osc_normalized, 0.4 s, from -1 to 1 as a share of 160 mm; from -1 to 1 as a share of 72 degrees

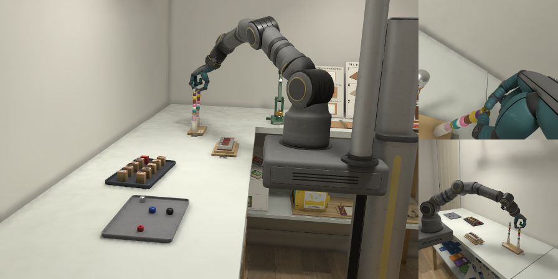R 443 -475 955, 0 0 -100, 92 -40 0, 2, tips 15 28 91, 16 48 91, 5 38 52. Base. Camera 182 1262 1174, 12 -97 -23, -99 -13 3

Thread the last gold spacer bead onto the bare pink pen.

[0.000, 0.000, 0.000, 0.000, 0.000, 0.000, 0.52, -0.003, -0.133, 0.092, -0.006, 0.165, 0.106, -0.006, 0.031, 0.207, 0.000, 0.000, 0.000]
